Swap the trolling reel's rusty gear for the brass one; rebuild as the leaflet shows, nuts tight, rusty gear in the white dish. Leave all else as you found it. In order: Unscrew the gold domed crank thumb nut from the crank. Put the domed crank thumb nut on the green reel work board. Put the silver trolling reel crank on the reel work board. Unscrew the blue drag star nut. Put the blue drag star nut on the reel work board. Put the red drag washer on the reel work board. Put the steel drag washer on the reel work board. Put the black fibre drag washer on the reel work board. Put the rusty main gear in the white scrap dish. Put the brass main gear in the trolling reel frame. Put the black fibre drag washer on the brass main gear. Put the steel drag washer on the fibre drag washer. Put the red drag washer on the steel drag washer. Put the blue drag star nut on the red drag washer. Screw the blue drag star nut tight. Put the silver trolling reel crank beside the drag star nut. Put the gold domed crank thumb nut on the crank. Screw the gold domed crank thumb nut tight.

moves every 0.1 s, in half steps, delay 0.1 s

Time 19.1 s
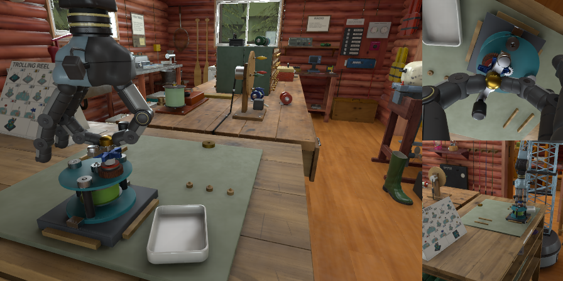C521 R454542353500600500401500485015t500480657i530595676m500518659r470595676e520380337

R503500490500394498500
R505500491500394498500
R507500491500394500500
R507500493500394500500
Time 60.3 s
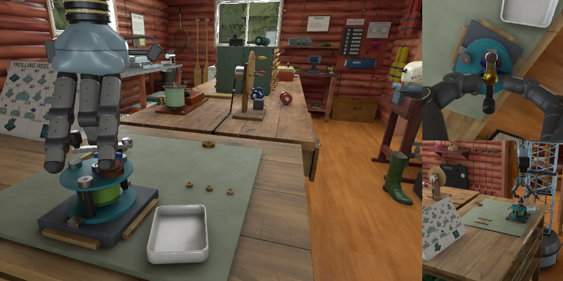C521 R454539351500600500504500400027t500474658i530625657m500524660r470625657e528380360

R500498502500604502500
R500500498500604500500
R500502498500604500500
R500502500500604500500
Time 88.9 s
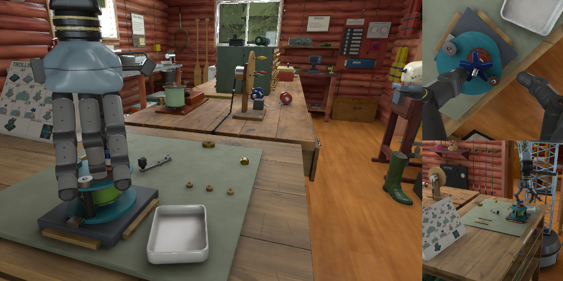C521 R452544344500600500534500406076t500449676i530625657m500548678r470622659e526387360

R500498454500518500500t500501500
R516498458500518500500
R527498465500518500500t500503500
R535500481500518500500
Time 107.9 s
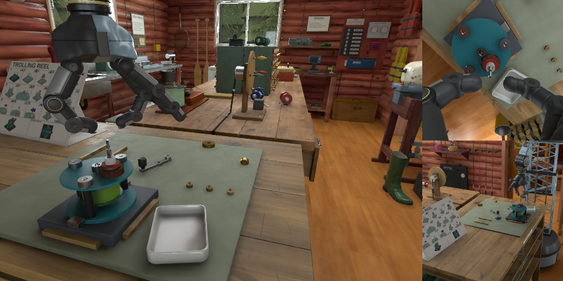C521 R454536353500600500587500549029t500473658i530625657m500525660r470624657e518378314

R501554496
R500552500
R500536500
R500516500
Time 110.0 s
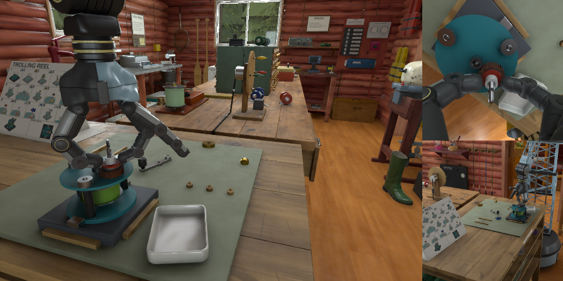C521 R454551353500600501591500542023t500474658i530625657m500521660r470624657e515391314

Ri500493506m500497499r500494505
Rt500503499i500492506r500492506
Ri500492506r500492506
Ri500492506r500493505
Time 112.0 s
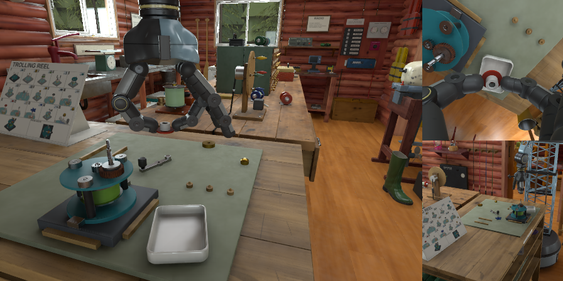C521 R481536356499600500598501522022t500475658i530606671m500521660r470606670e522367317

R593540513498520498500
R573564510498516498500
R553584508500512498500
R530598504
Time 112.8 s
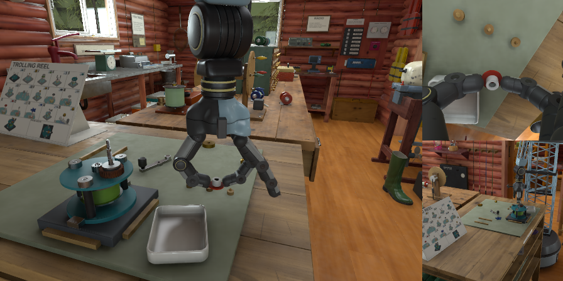C521 R502568359501600500600499507022t500475658i530606671m500521660r470606670e519384338

R500546500
R500528500
R502520500
R500510500
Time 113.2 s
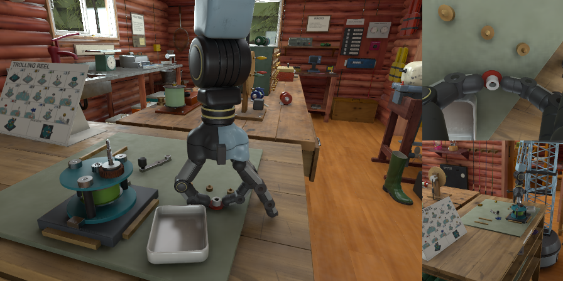C521 R502577359501600500600499507022t500475658i530606671m500521660r470606670e518394341

hold
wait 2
Rt500501500m500499500
Rt500499500m500501500
hold
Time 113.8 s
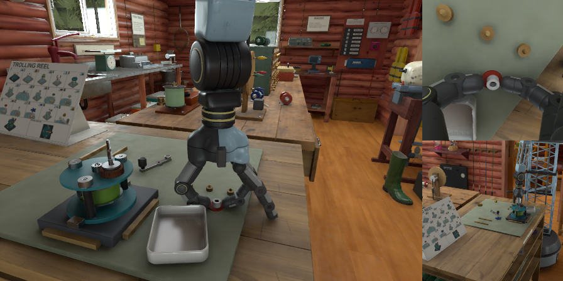C521 R502578359500600500600500507022t500476657i530606671m500521660r470606670e518395341

Rt500498500m500502500
hold
Rt500496500m500504500
Rt500496500m500504500
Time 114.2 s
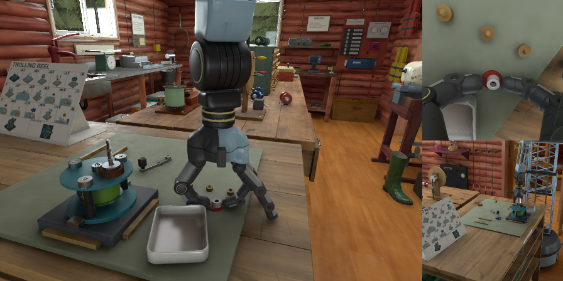C521 R502578359500600500600500507024t500475657i530606671m500522659r470606670e518395341

Rt500496500m500504500
Rt500497501m500503501
R500498500t500497501
R500488500t500499501
R500476500t500501500i500519486r500518487
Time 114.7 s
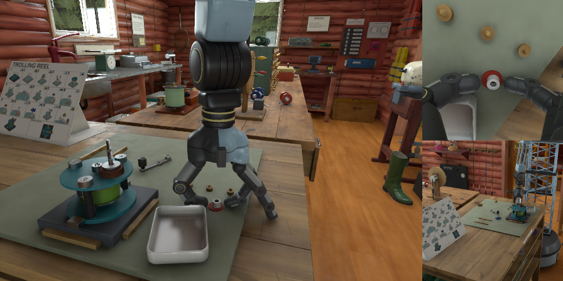C521 R502578359500600500600500507032t500470657i530606671m500526660r470606670e518395341

R500458500t500502500i500516489m500499500r500515489
R500440500t500502500i500513490r500513490
R500418500i500506495r500506495
R500402500t500501500r500504497
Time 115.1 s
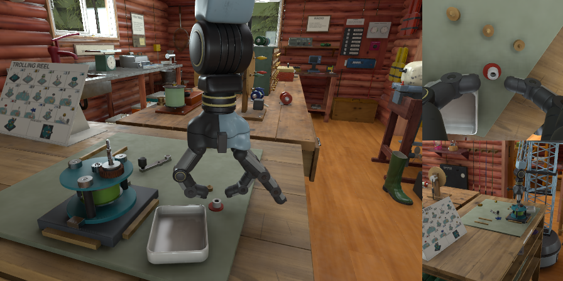C521 R502570359500600500600500507031t500471658i530621660m500526660r470621660e519387340

R494396499i500502498e521408463
R482396497500496500500e521416450
R460408496500490498500i500501499e514436429
R435424491498486498500i500503497e503464418
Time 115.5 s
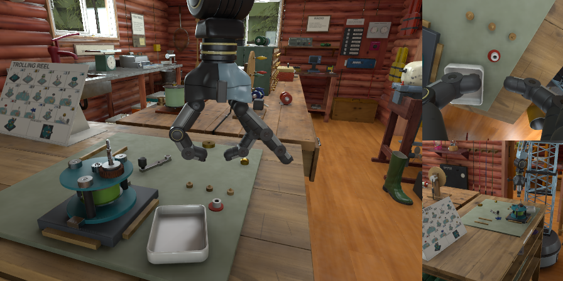C521 R500548359499600501600501508030t500472658i530623659m500526660r470625657e523368333

R411450486500482498500i500503497e494496424
R399472486500478498500e489516438
R395486487500476498500
R392490489500476500500
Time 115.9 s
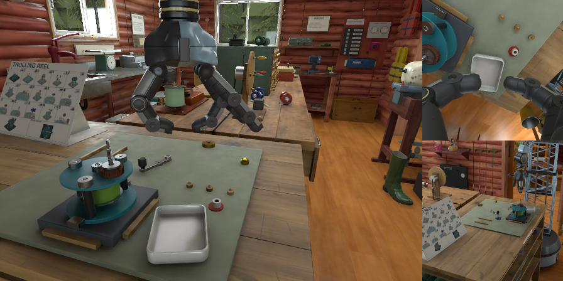C521 R484536356500600500598500520030t500472658i530622659m500526660r470625657e523365318

R395492487502476502500
R399496486502478502500
R423510489500484502500
R449530493500490502500
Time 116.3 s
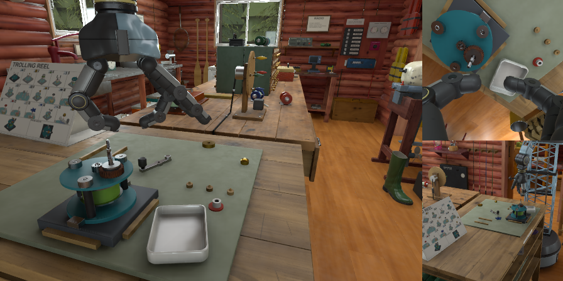C521 R464535354501600500594499535030t500472658i530622659m500526660r470625657e520375312

R476548499500494502500
R492556499
R500548500
R502534500
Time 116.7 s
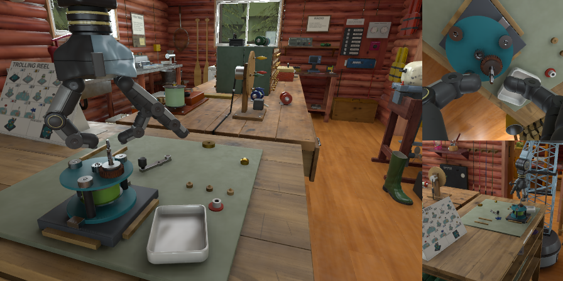C521 R454543353501600500591499542030t500472658i530622659m500526660r470625657e517385313

R502518502
hold
hold
hold
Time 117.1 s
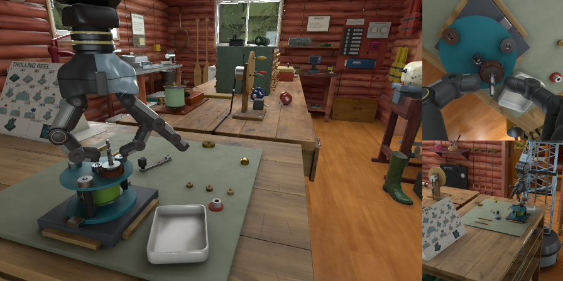C521 R454548353500600500591500542030t500472658i530622659m500526660r470625657e516389314

R502506500
R500514500
R500518500
R500516498
R500508498
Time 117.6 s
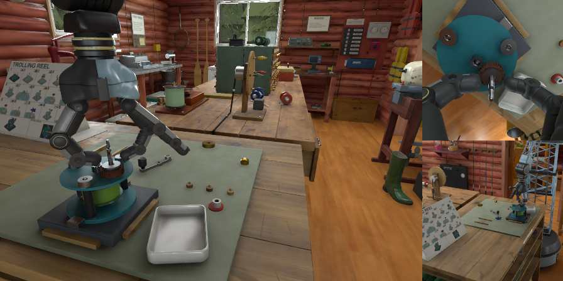C521 R454551353500600500591500542030t500472658i530622659m500526660r470625657e516391314

R500502500
hold
Rt500503500i500502498m500497500
Rt500505500m500495500
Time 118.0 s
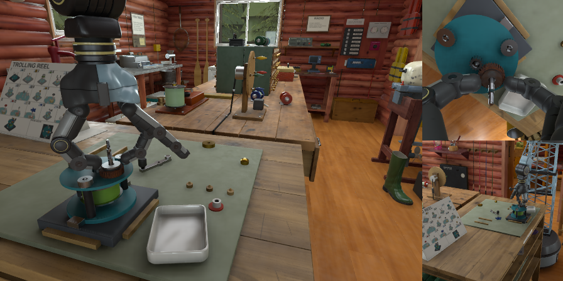C521 R454552353500600500591500542030t500472658i530622659m500526660r470625657e515392314

Rm500495500
Rt500504500i500503497m500495500
Rt500499500m500499500
Rt500500499i500502498m500497498r500498502
Rt500501498i500499501m500496498r500493506
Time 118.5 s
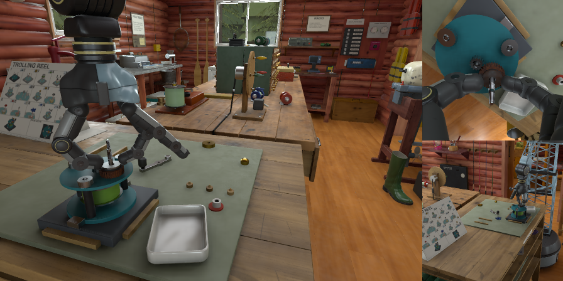C521 R454552353500600500591500542023t500475659i530621660m500522661r470625657e515392314

Rt500503498i500497503m500496498
Rt500503499i500496503r500492506
Ri500496503r500492506
Ri500497502r500492506
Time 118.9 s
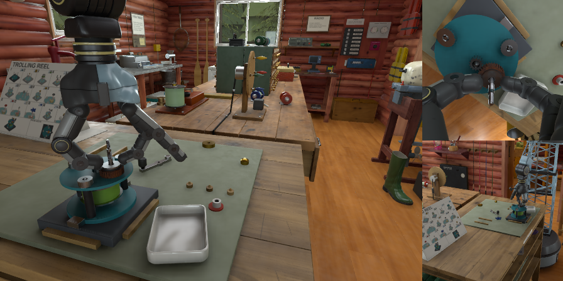C521 R454552353500600500591500542023t500474658i530618663m500521660r470619662e515392314

Ri500496503r500492505
Ri500495503r500495503
R500496500
R500488500i500497502r500497501
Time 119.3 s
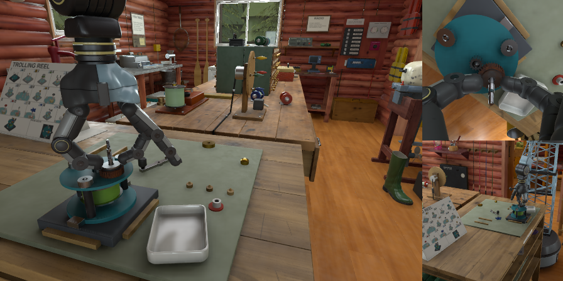C521 R454552353500600500591500542023t500475658i530613666m500521660r470609669e515392314

R500476500i500496503r500498501
R500462500
R502454500i500498501
R502450500
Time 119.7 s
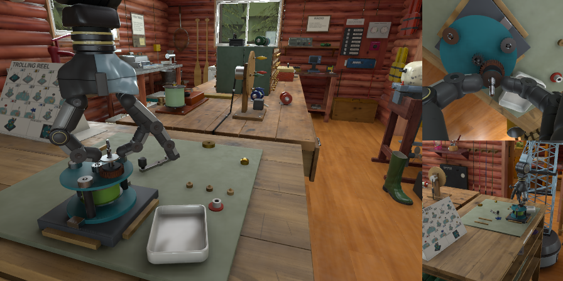C521 R454547353500600500591500542023t500475658i530608670m500521660r470606670e516388313

R505452505
R515458508500502498500i500499500m500496499
R533472521500506500500
R558490536500512500500
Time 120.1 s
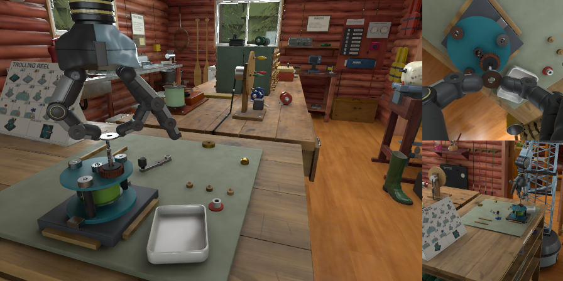C521 R456537354500600500591500541023t500475658i530607670m500521660r470606670e518379312

R578504551498516500500
R589508557498516498500
R593508559500516498500
R591508557500518500500
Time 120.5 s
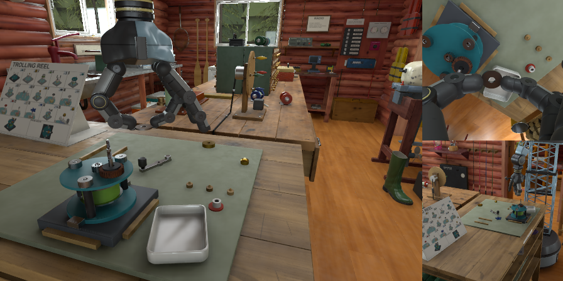C521 R470537363500600500595500532023t500475658i530606670m500521660r470606670e521372320

R591506557500518500500
R591508559500518498500
R591512559500516498500
R591518557500516500500
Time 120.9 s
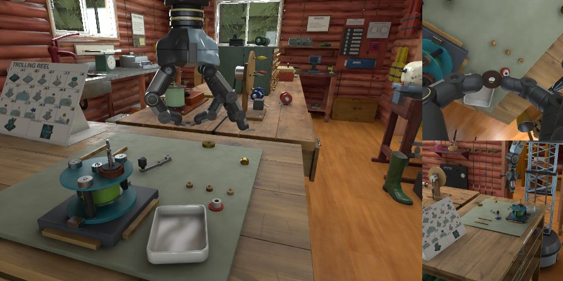C521 R490538375500600500598500519023t500475658i530606670m500521660r470606670e524367333

R582534552500516500500
R569560544498514500500
R548584529498508498500
R526598516500504500500
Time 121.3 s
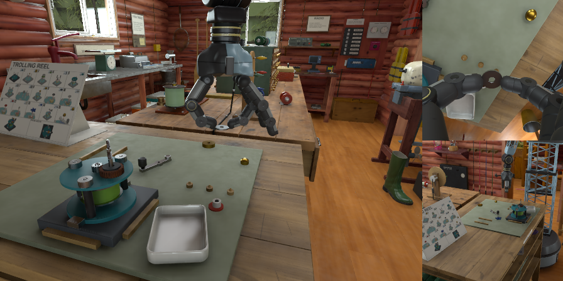C521 R507546386500600500600500508023t500475658i530606670m500521660r470606670e528369351

R509602505
R504600503
R500584500
R500560500
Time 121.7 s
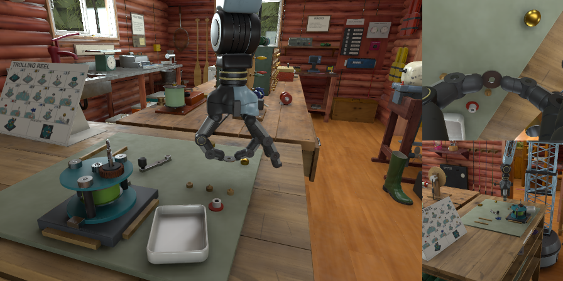C521 R511567388500600500600500507023t500475658i530606670m500521660r470606670e526387361

R500538500
R500524500
R500516500
hold
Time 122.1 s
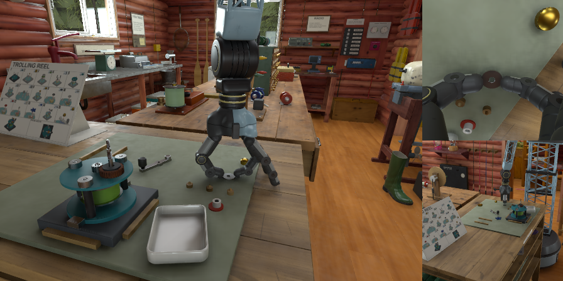C521 R511577389500600500600500507023t500475658i530606670m500521660r470606670e526396363

hold
Rt500502499m500497498
Rt500501500m500499500
Rt500499500m500501500
hold
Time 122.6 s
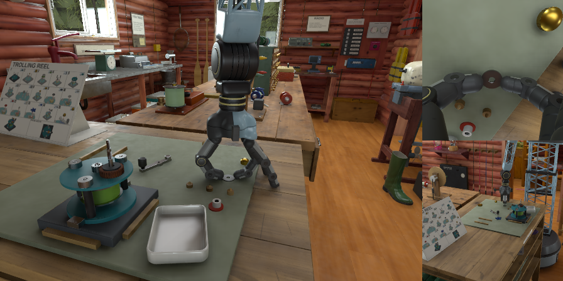C521 R511578389500600500600500507023t500475658i530606670m500521660r470606670e526396364

Rt500498500m500502500
Rt500498500
Rt500496500m500504500
Rt500495500m500504500
Rm500504500
Rt500497500m500502500
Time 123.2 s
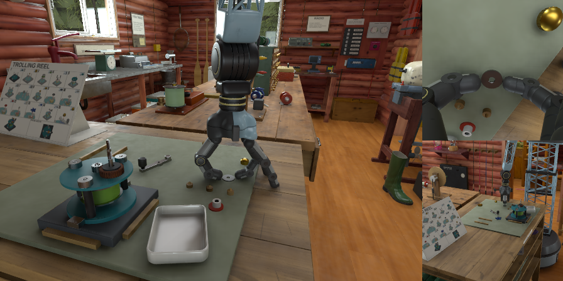C521 R511578389500600500600500507031t500471658i530606670m500525660r470606670e526397364

R500498498t500499500
R500490498t500501501m500500501
R500476500t500504500i500519486m500499500r500519486
R500458502t500503500i500518487r500518487
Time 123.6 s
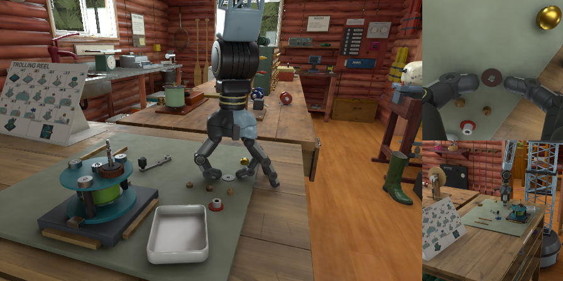C521 R511577388500600500600500507033t500470658i530606670m500526660r470606670e526396364

R500442500t500504499i500511492m500495498r500511492
R500422500t500502500i500506495m500499500r500506495
R498406500t500501499i500502499m500497499r500501499
R494398497t500500501i500503498m500501501r500503498
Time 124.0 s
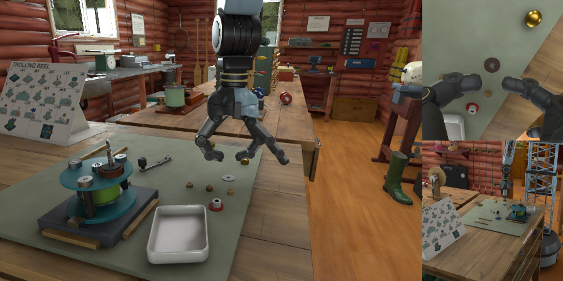C521 R511563389499600500600501507027t500473658i530623658m500523659r470623658e527385362

R489398490500498498500e508416447
R471408480500494498500
R450422467500490498500t500501500
R430448454500486498500
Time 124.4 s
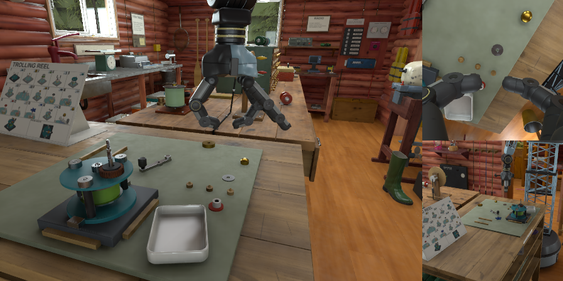C521 R506542386499600500600501509027t500473658i530625657m500524660r470625657e529367352

R414470448500484498500
R413486443500484498500
R411492443500484500500
R411494445500484500500
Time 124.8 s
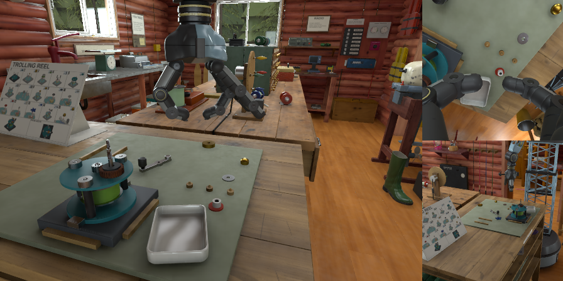C521 R491536376500600500598500519027t500474658i530625657m500524660r470625657e525365333

R411494443500484500500
R411494443500482500500
R411494443500482502500
R414496448500484502500
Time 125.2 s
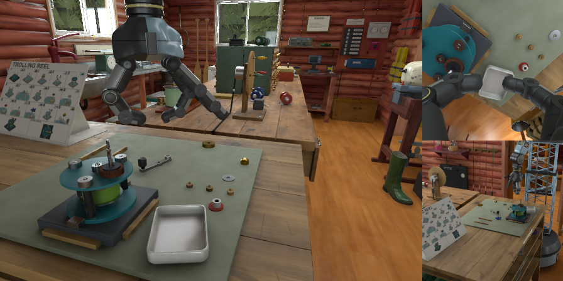C521 R470535362501600500595499533027t500474658i530625657m500524660r470625657e521371320

R420498452500486502500
R442516464500490502500
R467538477500494502500
R487554492
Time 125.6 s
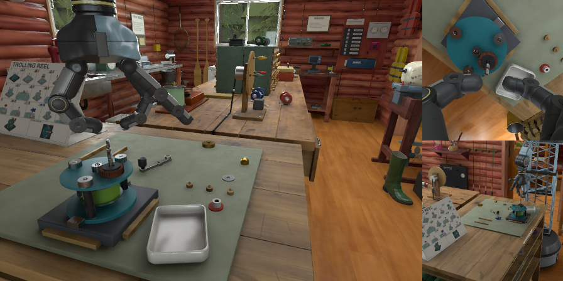C521 R455537353501600500591499541027t500474658i530625657m500524660r470625657e518378312

R496556499
R502548500
R502534500
hold
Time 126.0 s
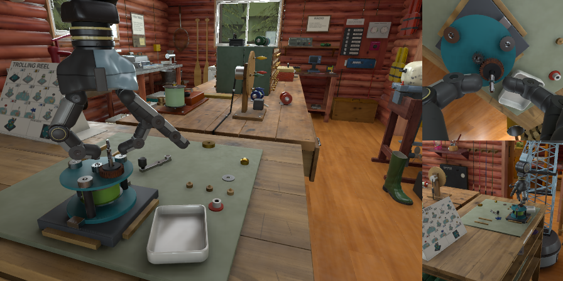C521 R454547352500600500591500542027t500474658i530625657m500524660r470625657e516388313

R502504502
hold
hold
R500508500
R500516500
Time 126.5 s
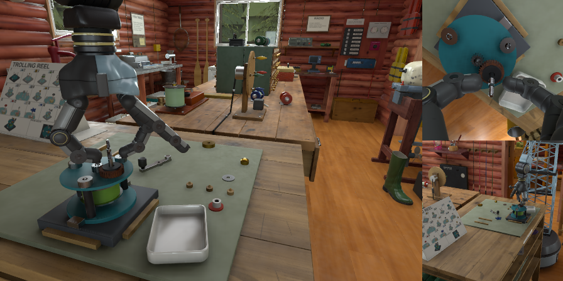C521 R454549353500600500591500542027t500474658i530625657m500524660r470625657e516389314

R500520500
R500516500
R500510500
hold
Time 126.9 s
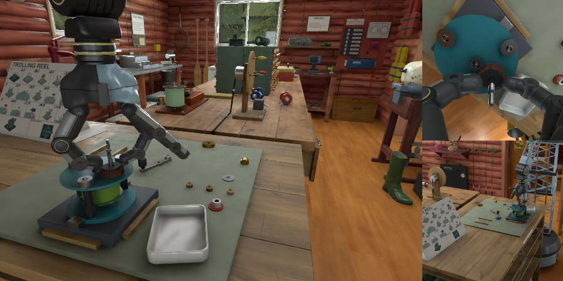C521 R454552353500600500591500541027t500474658i530625657m500524660r470625657e515392314

hold
Rt500501500m500499500
Rt500505500m500495500
hold
Rt500499500m500495500
Rt500500499m500498499
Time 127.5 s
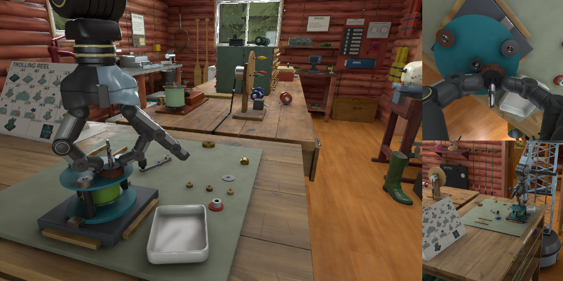C521 R454552353500600500591500542023t500476658i530625657m500522660r470625657e515393314

Rt500502498i500496503m500496498r500496503
Ri500493506r500493506
Rt500503499i500493506r500493506
Ri500492506r500492506
Ri500493505r500492506
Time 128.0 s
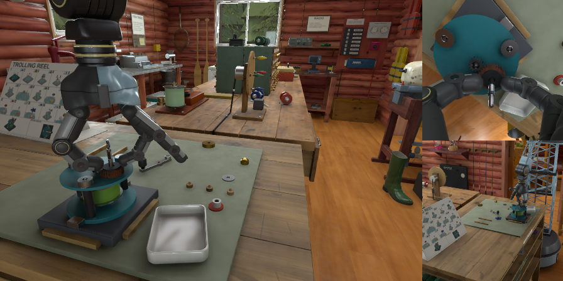C521 R454553353500600500591500541023t500475658i530619662m500521660r470619662e515393314

hold
R500500500i500494504r500493504
R500494500
R500484500
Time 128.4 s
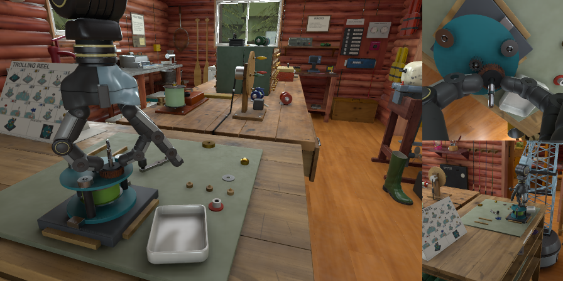C521 R454553353500600500591500541023t500475658i530612667m500521660r470611668e515393314

R500468500i500497502r500498501
R500454500
R500448500
R502450502
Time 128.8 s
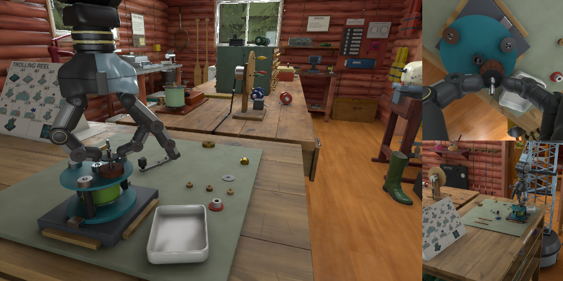C521 R454548353500600500591500542023t500475658i530608670m500521660r470607670e516388313

R505454505
R514460512500502498500
R536476529500506498500
R560494547500510500500
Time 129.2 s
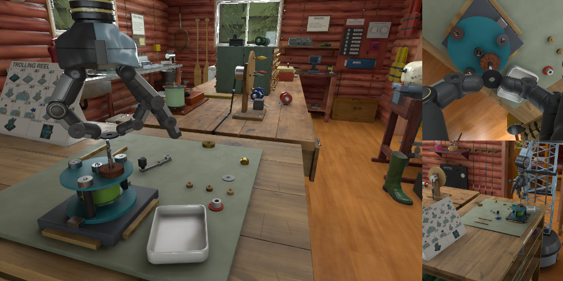C521 R456537354500600500591500541023t500475658i530607670m500521660r470606670e518379312

R577506559500514500500
R584506566500514500500
R586506567500514500500
R586506567498514500500
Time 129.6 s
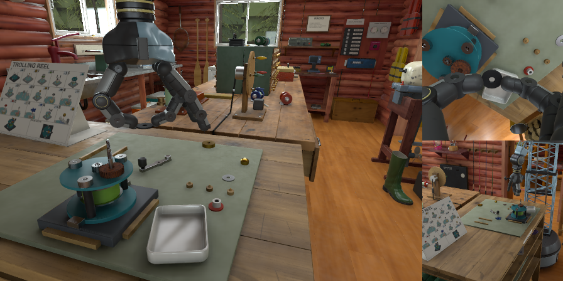C521 R470537365500600500594500533023t500475658i530607670m500521660r470606670e520373321

R586506567498516498500
R585508569500516498500
R586508567500514500500
R586508567500514500500
